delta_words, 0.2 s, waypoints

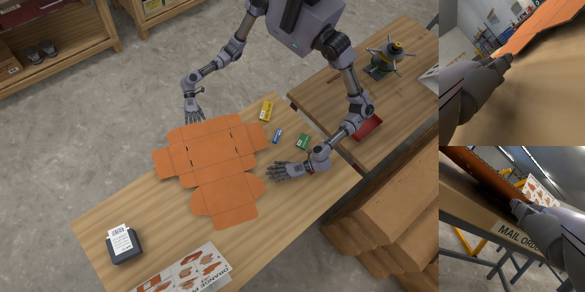R -63 1416 827, 10 85 -52, 16 -53 -84, 30, tips 56 104 75, 30 143 97, 5 153 102, -20 140 104, -44 120 89. L 395 1417 526, -40 91 -6, 90 41 14, 29, tips 55 -104 75, 30 -143 97, 5 -153 102, -20 -145 97, -44 -119 89. Base. Camera 2190, 4 90 43, 100 -5 0

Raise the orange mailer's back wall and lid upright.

R right 2 up 37 near 5 tipaway 0 open 1t500500501i500500500m500500500r500505494l500502496 L left 1 down 5 near 1 tipaway 0 close 1i500500500m500500500r500500500l499498497 B500500500
